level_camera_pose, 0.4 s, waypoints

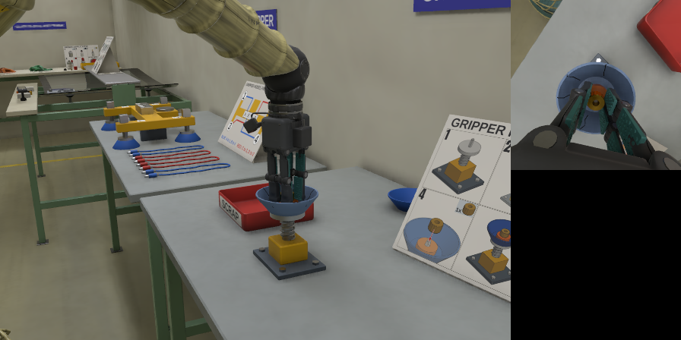R 51 310 954, 0 100 0, 67 0 74, 25. Camera 458, -1 27 96, 100 3 0
R513578488500600500567500574025

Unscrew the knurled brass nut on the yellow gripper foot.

R513577488500600501514499599021
